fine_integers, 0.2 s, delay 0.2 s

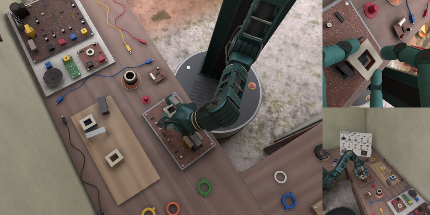R 375 -179 86, -42 -57 -71, -91 23 35, 40, tips 0 -35 152, 14 8 147, -30 17 153. Base. Camera 652 -122 933, -30 -10 -95, -31 95 0
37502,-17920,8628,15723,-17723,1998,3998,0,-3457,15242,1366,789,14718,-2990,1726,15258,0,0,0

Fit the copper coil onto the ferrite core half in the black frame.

37691,-17800,8327,15662,-17575,1907,2513,0,-2057,14838,1466,789,14718,-1390,626,14658,21,0,-5
